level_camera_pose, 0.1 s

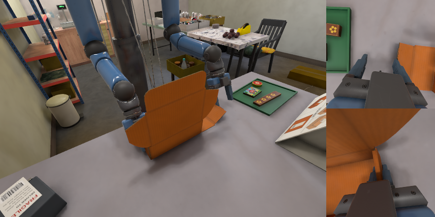R -108 467 372, 26 84 -47, -87 0 -49, 15. L 252 451 608, 24 90 -37, -89 5 -45, 75. Base. Camera 495, -5 61 79, 100 9 0
R473617343526584453413500451015 L563613402524590463411505455075 B500500500

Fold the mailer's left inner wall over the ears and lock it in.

R473619342527583452413500451013 L560609400528584454411504454076
